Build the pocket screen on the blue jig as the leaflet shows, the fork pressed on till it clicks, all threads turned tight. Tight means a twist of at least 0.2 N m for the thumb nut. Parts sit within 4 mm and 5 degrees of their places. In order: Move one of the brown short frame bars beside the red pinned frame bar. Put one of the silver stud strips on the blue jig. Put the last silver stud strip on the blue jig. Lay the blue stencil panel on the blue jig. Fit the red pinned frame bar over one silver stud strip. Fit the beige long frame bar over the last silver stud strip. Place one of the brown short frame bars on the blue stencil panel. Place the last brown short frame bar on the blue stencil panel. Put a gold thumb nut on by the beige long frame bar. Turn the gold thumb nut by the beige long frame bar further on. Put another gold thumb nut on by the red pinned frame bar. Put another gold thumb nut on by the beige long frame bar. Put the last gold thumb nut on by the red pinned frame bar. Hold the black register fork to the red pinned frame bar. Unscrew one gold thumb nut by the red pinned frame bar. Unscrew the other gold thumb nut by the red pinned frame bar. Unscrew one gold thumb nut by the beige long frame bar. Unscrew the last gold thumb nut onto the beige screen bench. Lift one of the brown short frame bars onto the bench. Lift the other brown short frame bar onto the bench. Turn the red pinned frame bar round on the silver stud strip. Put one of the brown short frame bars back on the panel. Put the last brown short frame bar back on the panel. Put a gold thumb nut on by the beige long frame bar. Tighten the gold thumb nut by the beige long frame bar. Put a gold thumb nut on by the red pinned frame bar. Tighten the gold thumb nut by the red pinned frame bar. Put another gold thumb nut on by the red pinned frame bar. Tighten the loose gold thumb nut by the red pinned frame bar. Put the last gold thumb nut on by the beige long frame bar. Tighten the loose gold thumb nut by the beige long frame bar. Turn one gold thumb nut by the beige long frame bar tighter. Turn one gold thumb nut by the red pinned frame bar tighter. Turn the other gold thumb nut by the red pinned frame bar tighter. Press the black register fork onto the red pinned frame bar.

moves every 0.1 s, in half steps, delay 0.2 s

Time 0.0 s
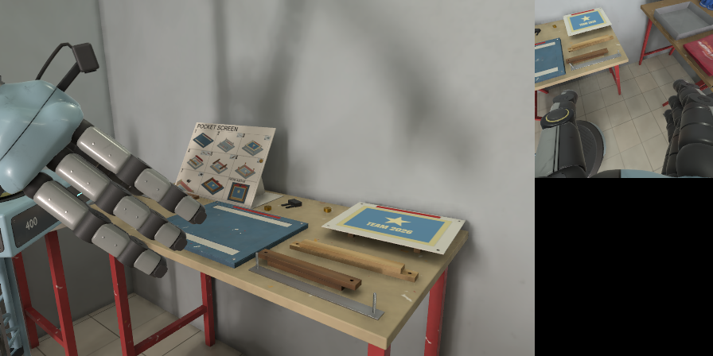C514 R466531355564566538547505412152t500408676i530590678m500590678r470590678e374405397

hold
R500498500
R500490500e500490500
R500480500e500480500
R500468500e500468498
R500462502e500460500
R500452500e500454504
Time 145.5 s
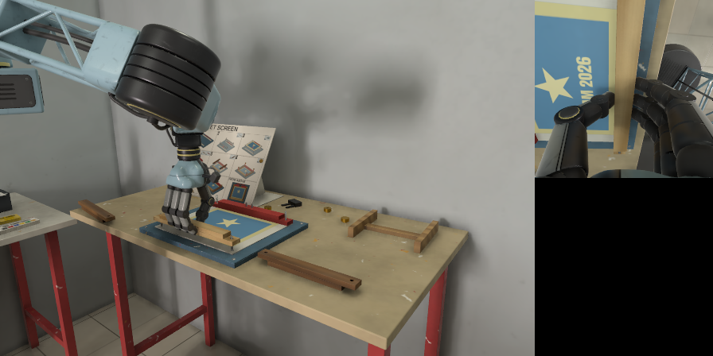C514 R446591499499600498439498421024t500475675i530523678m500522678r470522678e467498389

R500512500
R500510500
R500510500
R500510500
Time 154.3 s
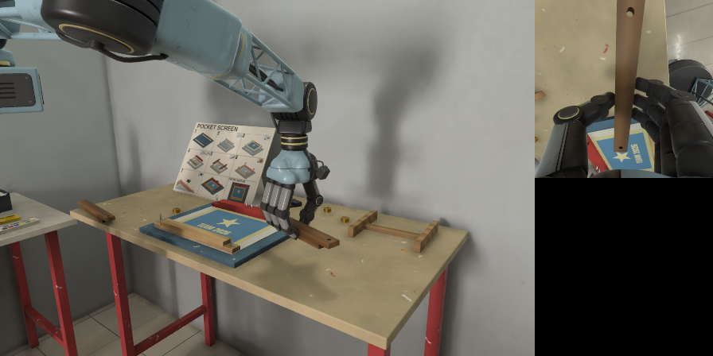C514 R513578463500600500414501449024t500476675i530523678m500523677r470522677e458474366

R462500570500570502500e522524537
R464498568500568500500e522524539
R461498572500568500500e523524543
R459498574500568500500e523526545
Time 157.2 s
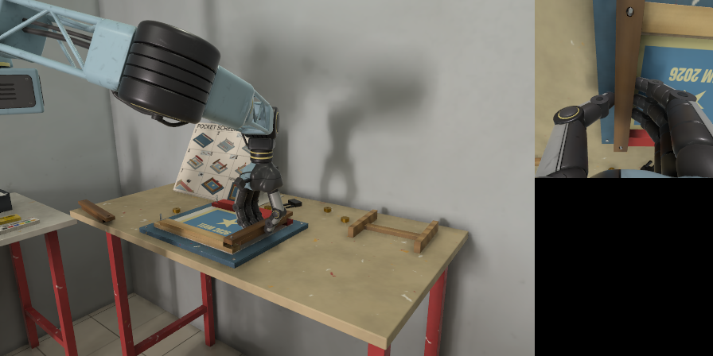C514 R493593499497600503421496561024t500475675i530523678m500522677r470522677e467496388

R500512500
R498510500
hold
R500500500
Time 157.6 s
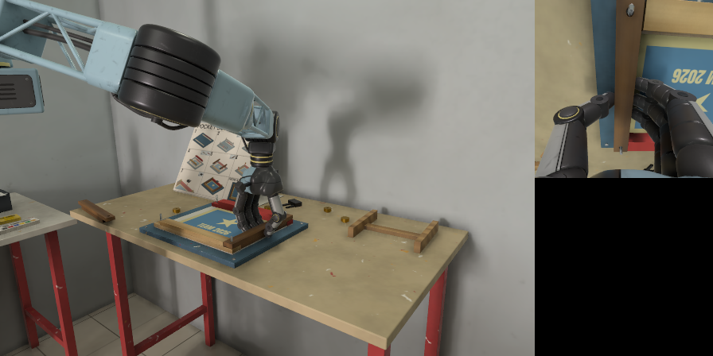C514 R493596499497600503421496562024t500475675i530523678m500522677r470522677e467497389

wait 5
Rt500519493i500488496m500488497r500488497
Rt500506498i500496499m500497499r500497499
Rt500499500i500501500m500501500r500501500
hold
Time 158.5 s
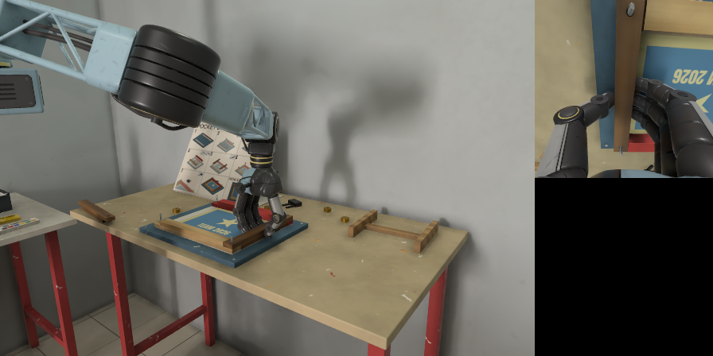C514 R493596499497600503421496562024t500475675i530523678m500523678r470522678e467497389

Rt500499500i500501500m500501500r500501500
hold
Rt500497500i500503500m500503500r500503500
Rt500494500i500506500m500506500r500506500
Rt500493500r500508500
Rt500496500r500507500
Rr500504500
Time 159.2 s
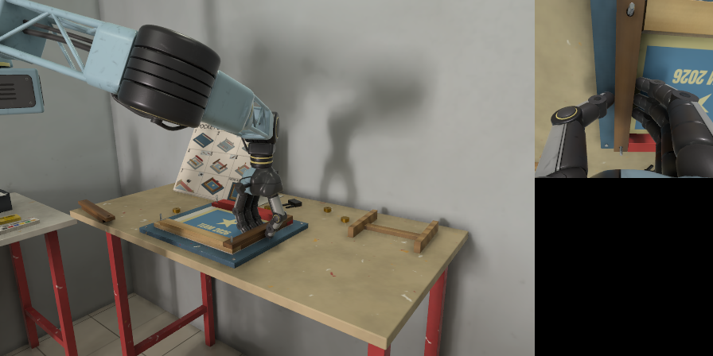C514 R493596499497600503421496562032t500471675i530527678m500527678r470526678e467497389

Rr500500501
Rr500498500
hold
Rt500500501
Rt500499501i500501500m500501500r500499500
R498488500r500501500
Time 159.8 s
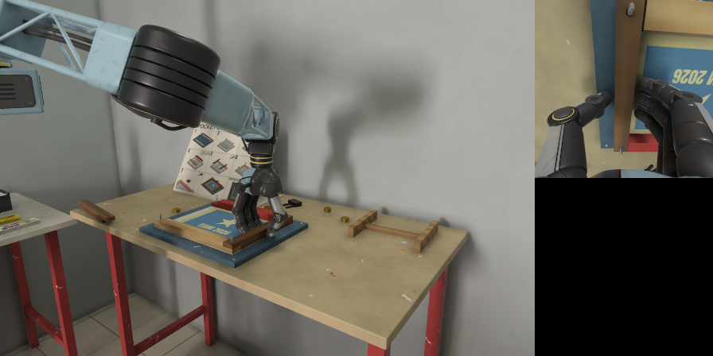C514 R493596499497600503421496561040t500467675i530531678m500530678r470531678e467497389

R498468502t500499500
R483444508500500496500r500501500
R460428517503500492500e503466488
R432438526508500481500e494484481
R411464536514500467500e492494481
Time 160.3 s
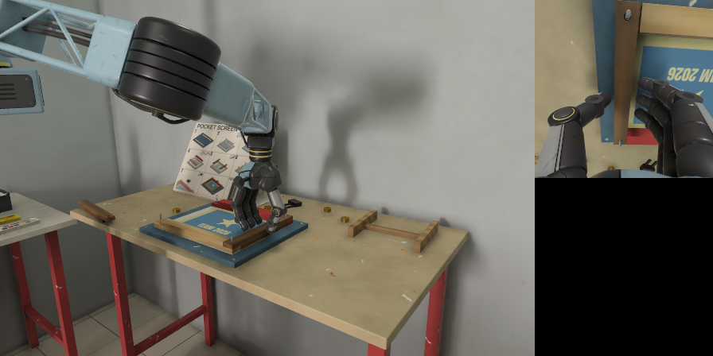C514 R492591500498600503421497562042t500466676i530531678m500531678r470532678e467494388

R397488540519500460500e491510489
R394498542523500462500e489530493
R394502542524500467500e482562498
R390500543523498477500
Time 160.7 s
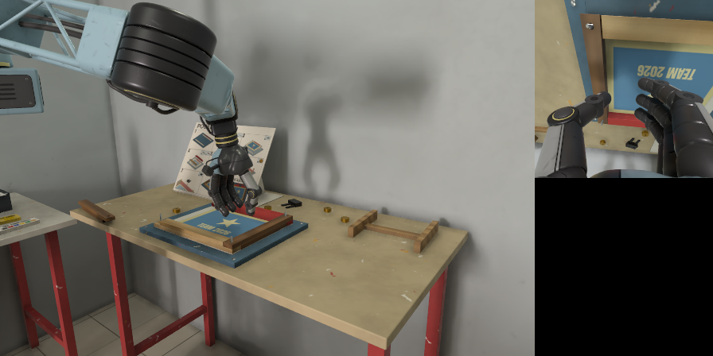C514 R474582507521597513422509562042t500466676i530531678m500531678r470532678e466494385

R386498549518498488500e500556534
R392500548510490497500e519520559
R400502545502482502500e540484575
R402502543498474502500e546470588
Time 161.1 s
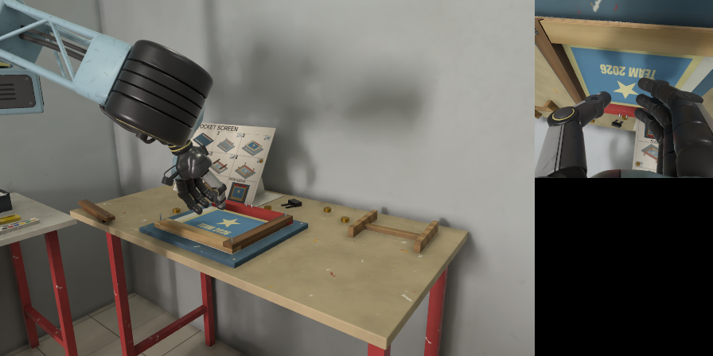C514 R454581515534590526423511563042t500466676i530531678m500531678r470532678e464504388

R396500546496468500500e543480600
R387500549496460500500
R385500551494454497500
R383500551495450495500
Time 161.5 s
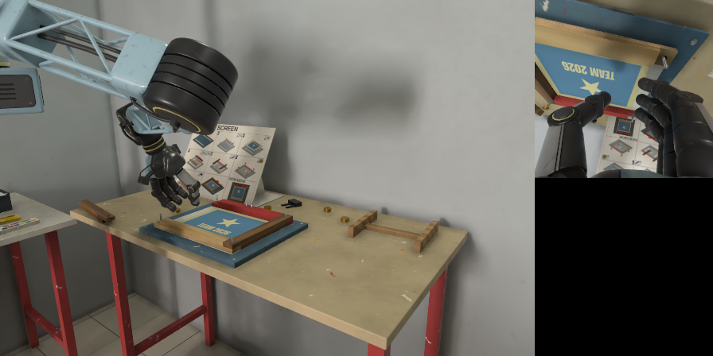C514 R430582526529590532412511547042t500466676i530531678m500531678r470532678e474501411

R383500553495446493500
R385500553495446493500
R385500551495444493500
R386500549495444493500
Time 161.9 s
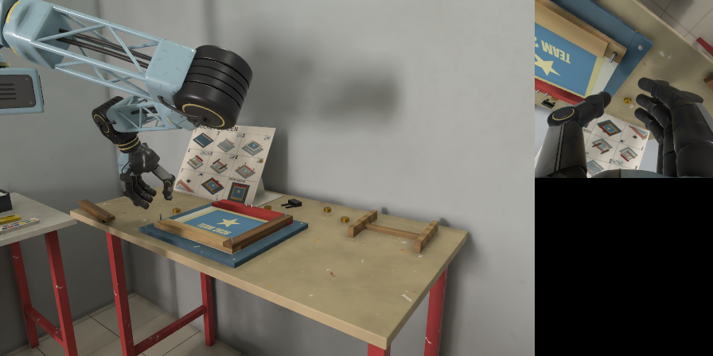C514 R410582535521591536403516518042t500466676i530531678m500531678r470532678e477502430

R387500549495446493500
R393500550488450497500
R404498547478456499500
R412498544470462502500
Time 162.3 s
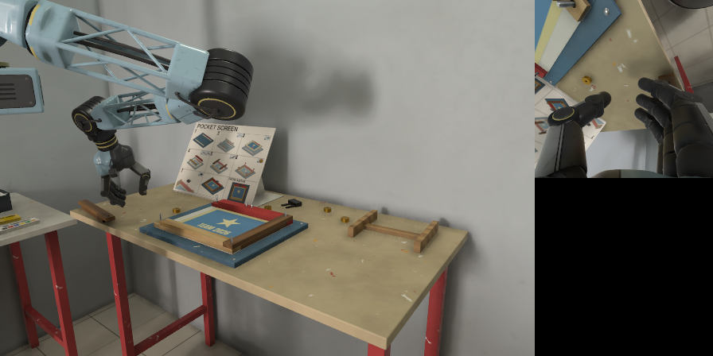C514 R386582545512591539405521479042t500466676i530531678m500531678r470532678e476501459

R414498542466466502500
R416500543464470502500
R417504541464472502500
R427522536468474502500
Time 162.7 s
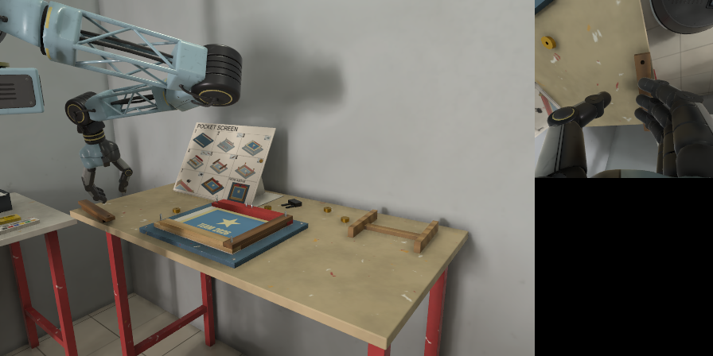C514 R367582554503597524415515450042t500466676i530531678m500531678r470532678e469495490

R440540527476478501500
R464548518488486501500
R483544506
R498528500500498500500
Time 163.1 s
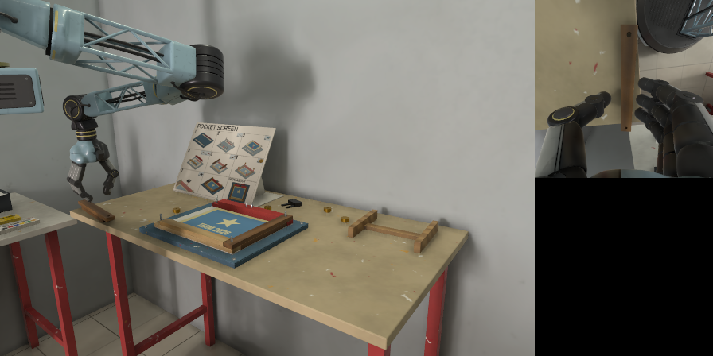C514 R352586561501600502426502433042t500466676i530531678m500531678r470532678e456494513

hold
hold
hold
hold
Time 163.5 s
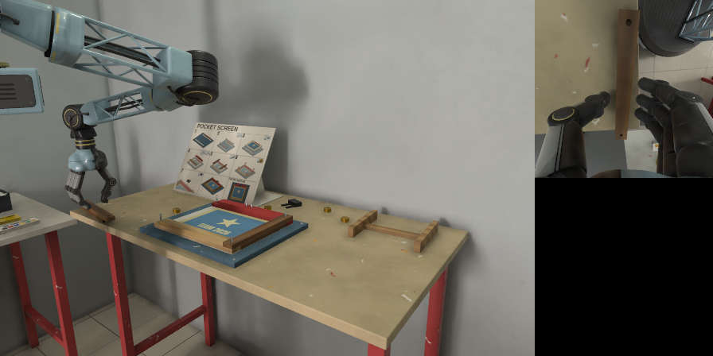C514 R350592562501600500428500431042t500466676i530531678m500531678r470532678e453496516

R500516500
R500532502
R500542500
R500536500
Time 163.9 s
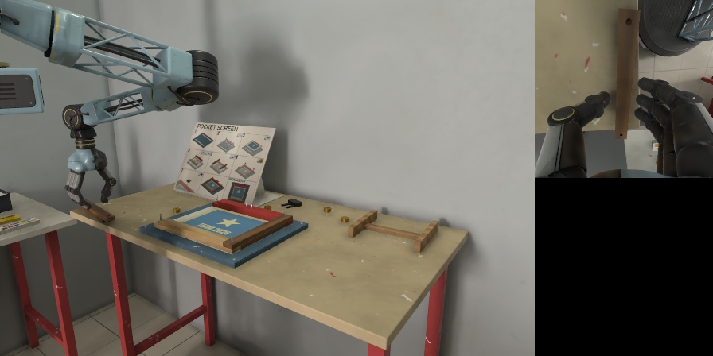C514 R350594562501600500428500431042t500466676i530531678m500531678r470532678e452498516

R500522500e499520494
Re501512494
hold
hold
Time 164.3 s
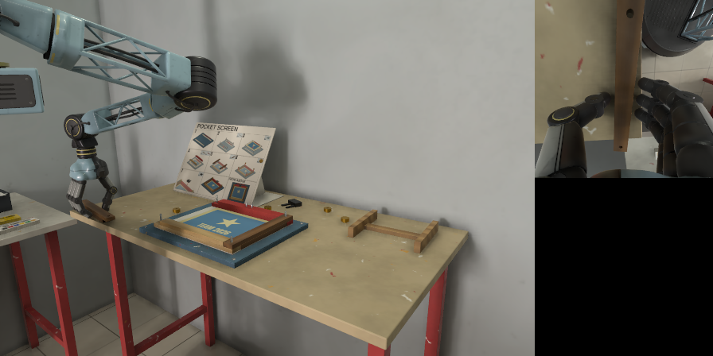C514 R350600562501600500428500431042t500466676i530531678m500531678r470532678e451501516

hold
Rt500503500i500497500m500497500r500497500
Rt500507500i500493500m500493500r500494500
Rt500510500i500490500m500490500r500490500
Rt500512500i500489500m500489500r500489500
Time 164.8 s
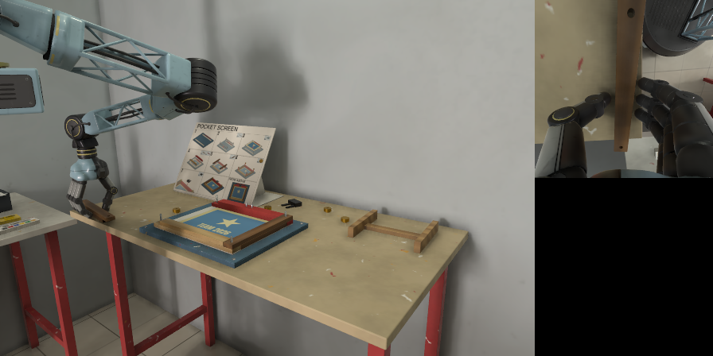C514 R350600562500600500428500431040t500467676i530530678m500530678r470531678e452501515

Rt500504500i500498500m500498500r500497500
Rt500508497i500497498m500497498r500499499
Rt500519492i500491496m500491496r500493497
Rt500529486i500485494m500485494r500487495
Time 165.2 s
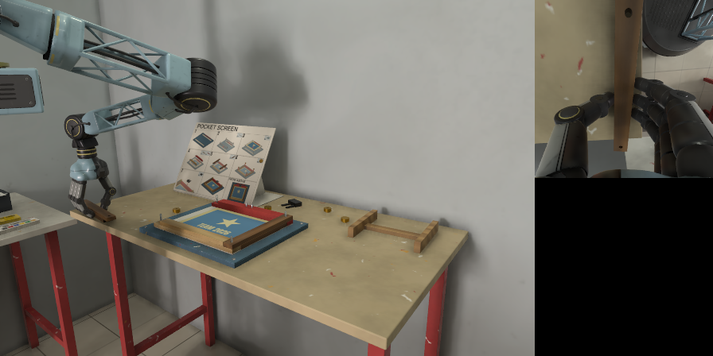C514 R350600562501600500428500431027t500473677i530524679m500524679r470524678e452501515

Rt500527487i500485495m500484495r500486495
Rt500527488i500483495m500483495r500485495
Rr500484495
hold
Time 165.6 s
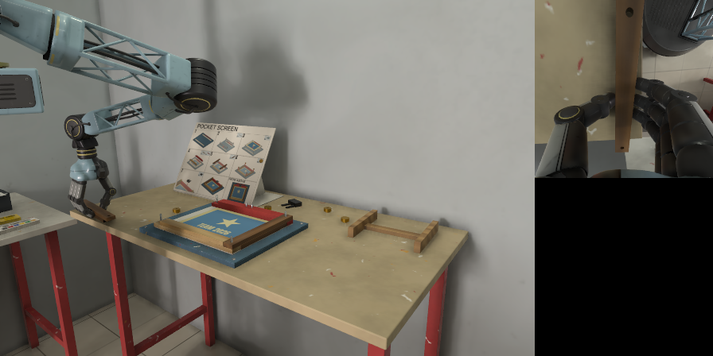C514 R350600562501600500428500431024t500477675i530523678m500524678r470524677e452501515

Ri500483494m500483494
R500496500
R500480500
R500456498
R508424497500504500500
R521402494500512500500
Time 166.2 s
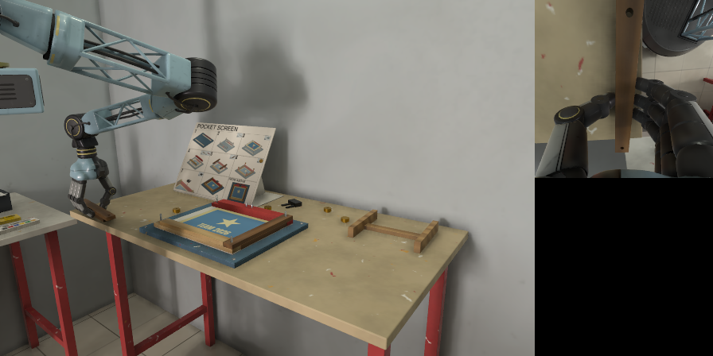C514 R350598562501600500428501431024t500477675i530523678m500523678r470524677e452499516

R554408490500524500500e548456453
R589430482500538500500
R618464476498550500500
R628486471498558500500
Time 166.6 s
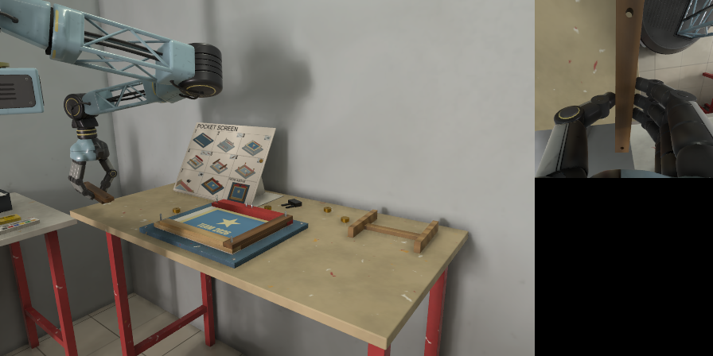C514 R354582561501600501422501437024t500477675i530523678m500523678r470524677e457491512

R628500471498564500500e562504370
R628500471500566500500e552506369
R628500471500568500500e541504374
R628500473500568498500e534498379
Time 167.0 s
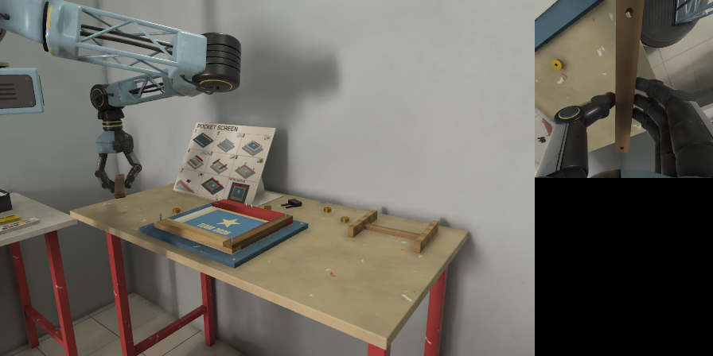C514 R379577556500600500404500471024t500477675i530523678m500523678r470524677e471489488

R628498473498568498500e526502384
R628498473498566498500e519502389
R628500473498560498500e514500395
R624504474500554498500e507500406
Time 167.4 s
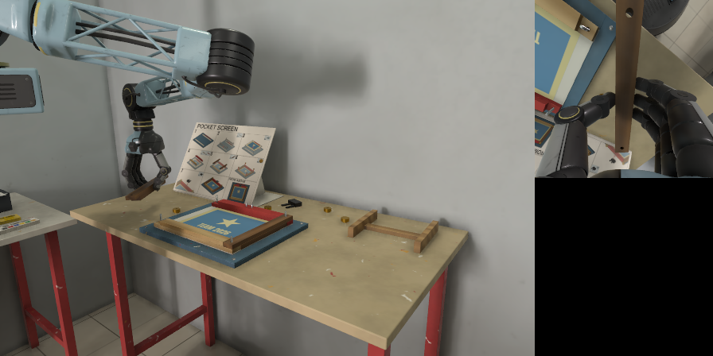C514 R405577550500600500402500519024t500477675i530523678m500523678r470524677e479490463

R606520476500544498500
R581536481500532498500
R546546489500518498500
R521542496500508498500
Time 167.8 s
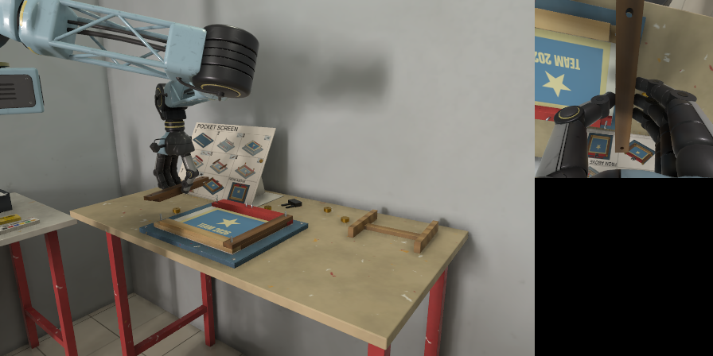C514 R430579545500600500416500555024t500477675i530523678m500523678r470524677e480490443

R504526500
R500510500500500500500
hold
hold
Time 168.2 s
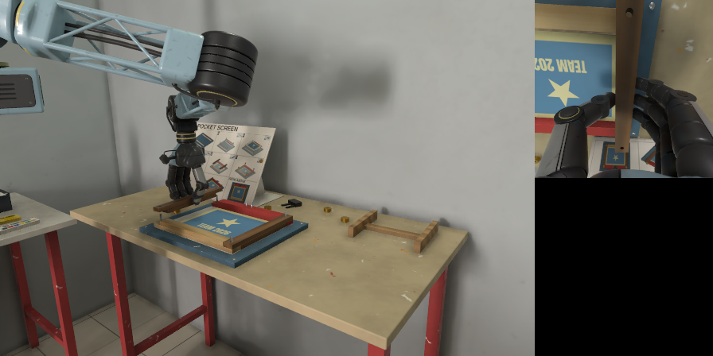C514 R436587544500600499421501562024t500477675i530523678m500523678r470524678e479494439

hold
R498502500502500502500
R498506500503502506500
R500510500505502509500
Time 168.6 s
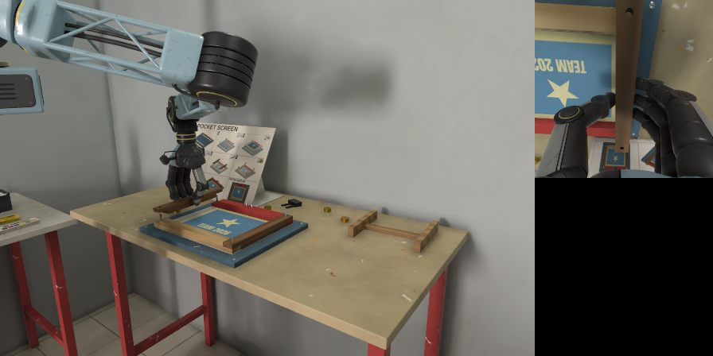C514 R436587544500600500421500562024t500477675i530523678m500523678r470524678e479494439

R502510502
R502510500t500525490m500482494
R500512500e496514498
R500512500
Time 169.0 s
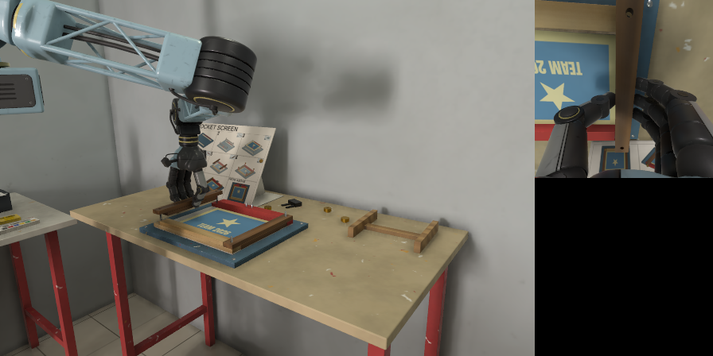C514 R436589544496600502422495562024t500476675i530523678m500523678r470524677e479497436

R498512500
R500510500
R500512500
R500512500
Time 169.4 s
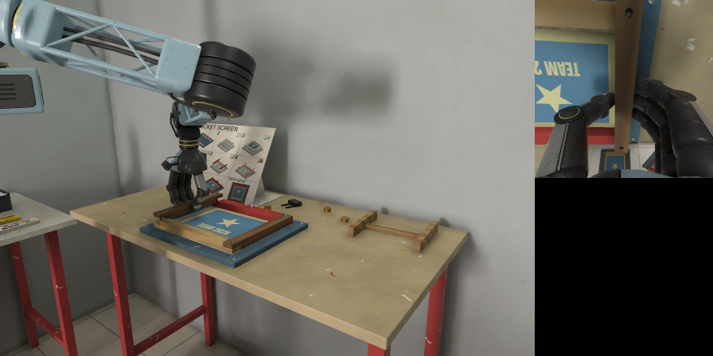C514 R436592544496600502422495562024t500476675i530523678m500523678r470523677e478499436

R500512500
R500510500
R500510498
R498510498
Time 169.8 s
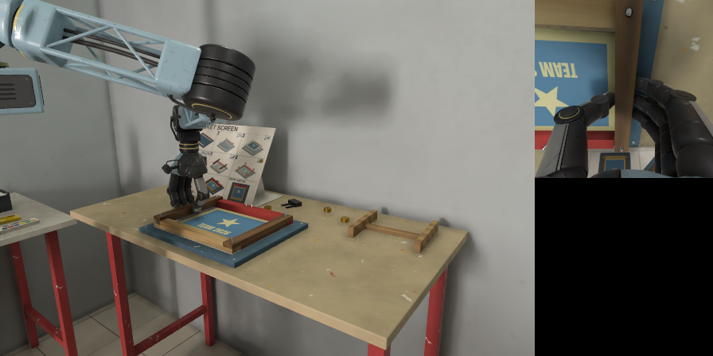C514 R436594544496600502422496562024t500476675i530523678m500523678r470523677e478500436

R500512500
R500510500
R500500500
hold
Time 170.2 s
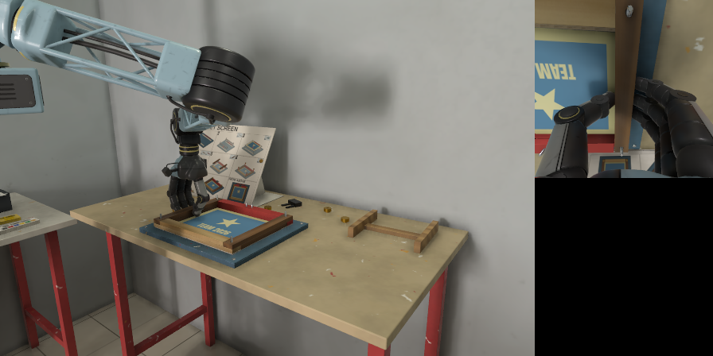C514 R436596544496600502422496562024t500476675i530523678m500523678r470523677e478501436

hold
hold
hold
hold
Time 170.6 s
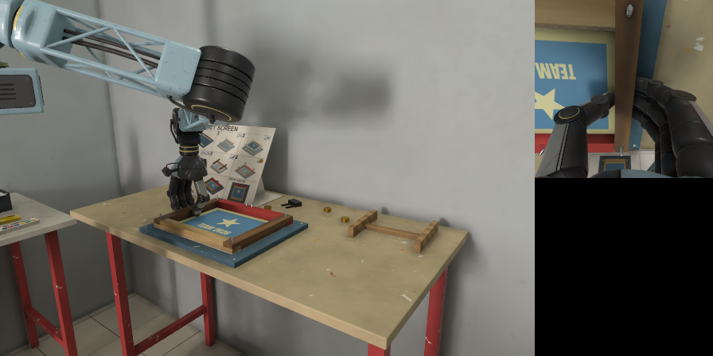C514 R436596544496600502422496562024t500476675i530523678m500523678r470523677e478501437

Rt500523491i500486495m500485495r500488496
Rt500510497i500494498m500494498r500495498
Rt500499500i500501500m500500501r500501500
Rm500501500
Rt500499500
Rt500499500i500501500m500500499r500501500
Rt500498500i500502500m500502500r500502500
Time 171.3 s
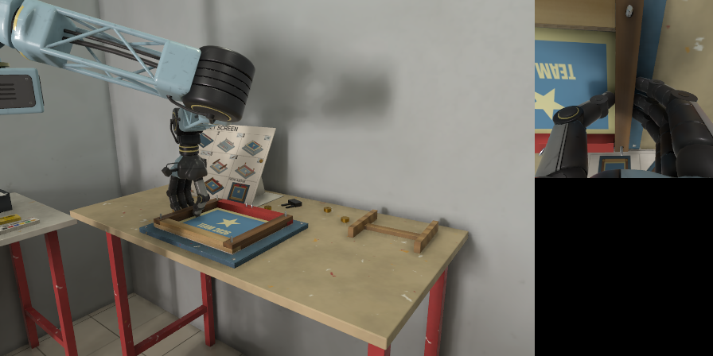C514 R436596544496600502422496562027t500474675i530525678m500525679r470525678e478501436

Rt500494500i500506500m500506500r500506500
Rt500492501m500507500
Rt500491501m500504500r500503500
Rt500492501
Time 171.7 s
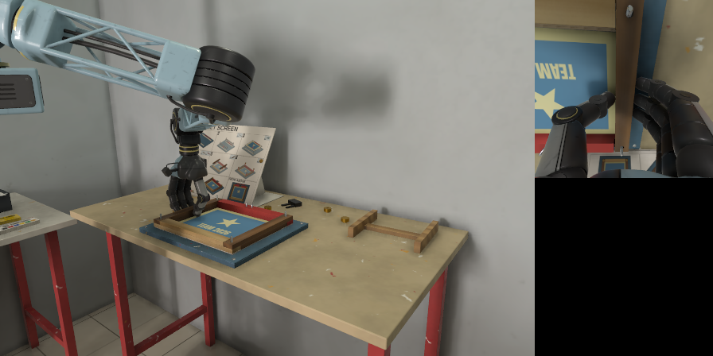C514 R436596544496600502422496562033t500472675i530528678m500528678r470528678e478501436

Rt500493501
hold
hold
R500480502i500499500m500498500
R498462504500496500500t500504500i500497500m500496500r500497500
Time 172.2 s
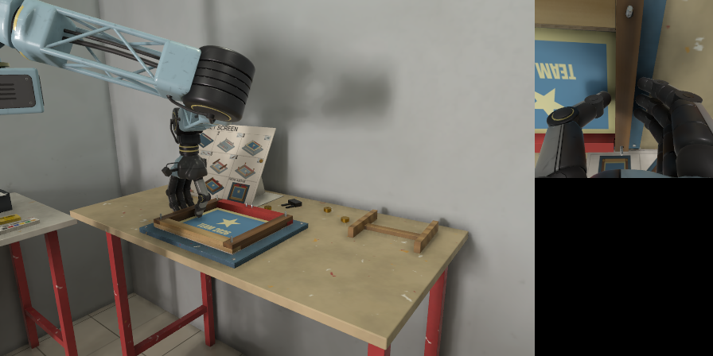C514 R436596544496600502422496562042t500465676i530531678m500531678r470530678e478500436

R495456505502478500500m500497500
R493466505502456500500
R495478505502440498500i500498499m500498499e508466515
R497486506502432498500t500508498i500495499m500495499r500496499
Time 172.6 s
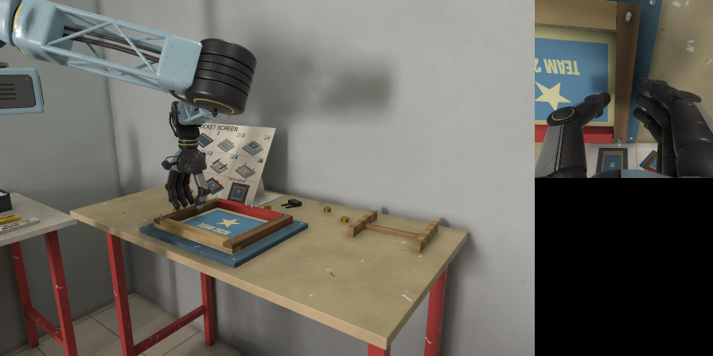C514 R435590544496600502419496558039t500466676i530529678m500528678r470529678e479496437

R496492504502428498500t500501500i500499500m500499500r500501500
R498492502502426498500t500505499i500497500m500498500r500498500e508460515
R498494502502426498500t500499501i500502501m500502501r500501501e507466513
R498494504502426498500m500502500
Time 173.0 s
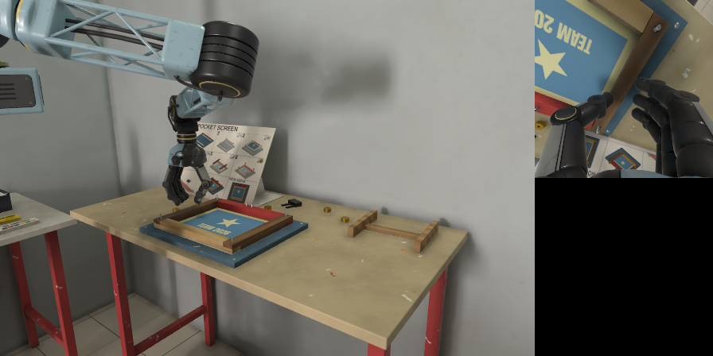C514 R435586545497600502401496516030t500472675i530525677m500525678r470526677e481488441

R496494504502428498500t500498501
R498494504502428498500i500501500e504468515
R498496504502426498500
R498496504502426498500e502472516
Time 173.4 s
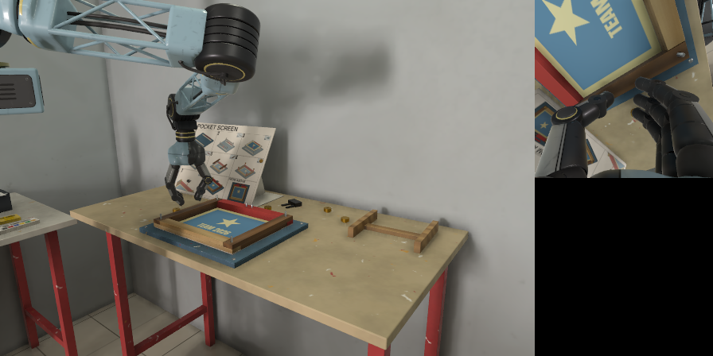C514 R434585546497600502407498464033t500471676i530527678m500527678r470527678e482481444

R496496504502426498500
R498496502502428498500e500472516
R498496502500428498500
R498496504500428498500e500476518
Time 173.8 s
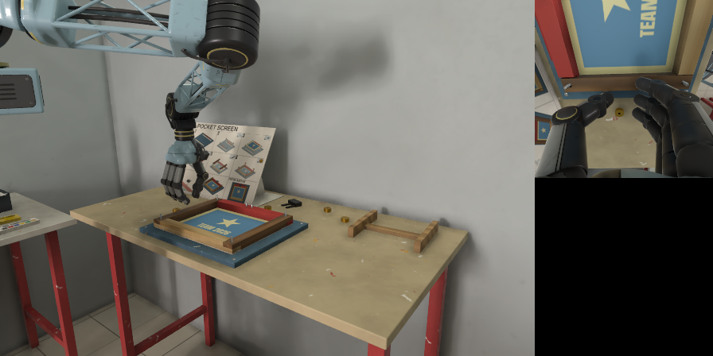C514 R433585547498600502437500422033t500471676i530527678m500527678r470527678e482475448

R498496504502426498500
R496496504502426498500
R498496504502426498500e502472516
R498496504500428498500
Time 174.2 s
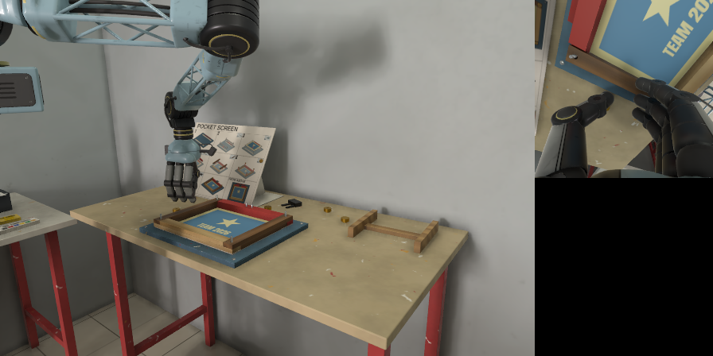C514 R433584547498600502490502401033t500471676i530527678m500527678r470527678e482467452

R498498504500428498500e498476518
R498496504500428496500
R496498504500426498500e498476516
R496496504500432498500
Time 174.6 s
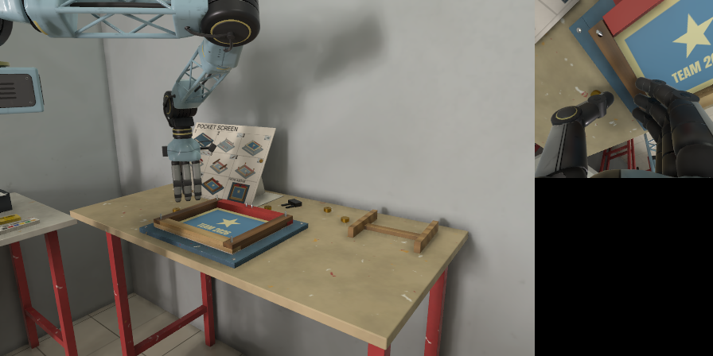C514 R432583548499600502535502406033t500471676i530527678m500527678r470527678e482463455

R498498502500456498500
hold
hold
R500500498500500502500
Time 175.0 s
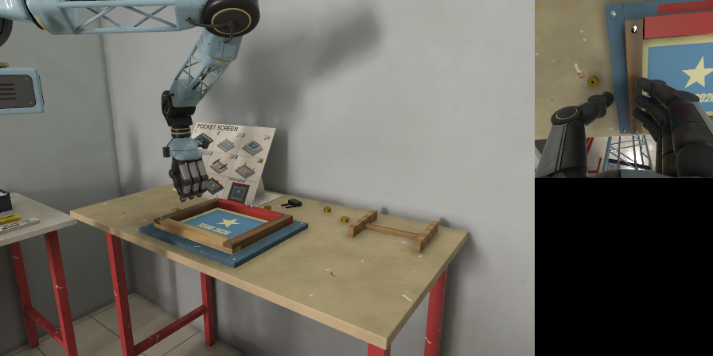C514 R432583549500600502572502430033t500471676i530527678m500527678r470527678e482458458

hold
R500500500
hold
R500500502500484498500
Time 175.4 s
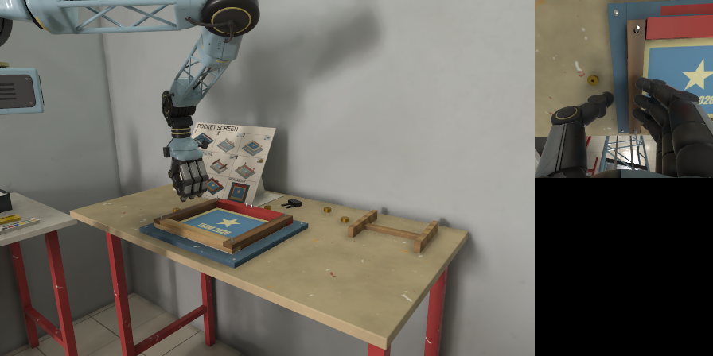C514 R432583549500600502573502431033t500471676i530527678m500527678r470527678e482458458

R498498502502458498500e497490508
R498496504502436496500
R498496504500428496500e496482514
R496496504500426498500
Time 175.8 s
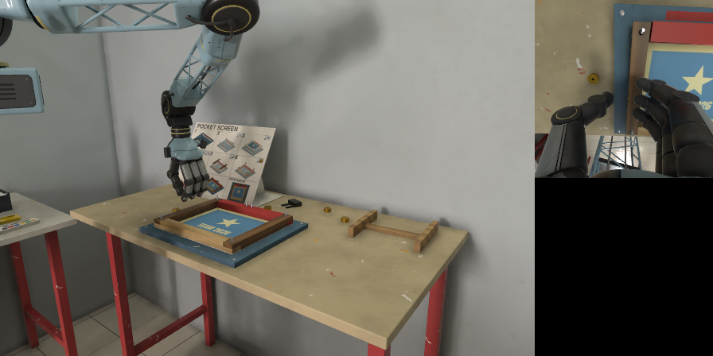C514 R431583549500600503581502441033t500471676i530527678m500527678r470527678e481457459

R496498504500426498500
R496498504500426498500e494478519
R496498504498426498500
R496498504498428498500
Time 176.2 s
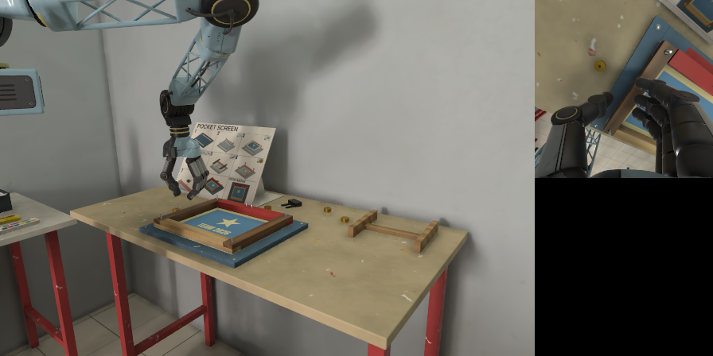C514 R431582550501600504599500489033t500471676i530527678m500527678r470527678e481453462

R498498504500428496500e494480515
R494500503500428496500
R496500504498426498500e494484517
R495498505498426498500
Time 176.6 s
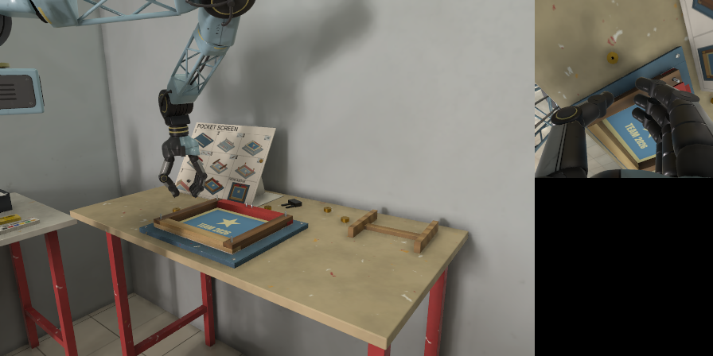C514 R430582551501600504589497545034t500471676i530527678m500527678r470527678e479447467

R495498507498426498500
R495498505498428496500e491482523
R495498505498428496500
R493500507498426496500e494486517
